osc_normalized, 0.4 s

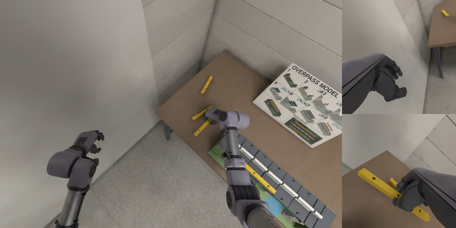R 505 -218 76, 0 0 -100, 70 72 0, 13, tips 15 33 124, 22 60 125, 5 60 125, -12 42 56, -28 40 51. L 350 331 208, -1 0 -100, -100 0 1, 32, tips 15 -23 124, 23 -70 125, 5 -70 125, -11 -40 66, -27 -37 59. Base. Head 0 69. Camera 216 0 935, 36 0 -93, 0 -100 0

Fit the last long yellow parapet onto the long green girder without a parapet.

[-0.001, 0.000, 0.063, 0.000, 0.000, 0.000, 0.99, 0.000, 0.000, 0.000, 0.000, 0.000, 0.000, 0.000, 0.000, 0.000, 0.000, 0.000, 0.000, 0.000, 0.000, 0.000, 0.000, 0.000, 0.000, 0.000, 0.000, 0.000, 0.32, 0.000, 0.000, 0.000, 0.000, 0.000, 0.000, 0.000, 0.000, 0.000, 0.000, 0.000, 0.000, 0.000, 0.000, 0.000, 0.000, 0.000, 0.000, 0.000, 0.000]
